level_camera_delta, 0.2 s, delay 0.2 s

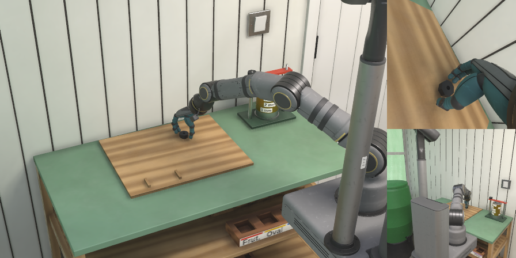R -38 1068 1685, 0 100 0, -78 0 63, 46, tips 12 10 104, 17 68 105, 3 69 106. Base. Camera 1096, 0 53 85, 100 1 0

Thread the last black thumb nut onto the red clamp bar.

R500501500500500500474t500513500i500486500m500485500 B500500500
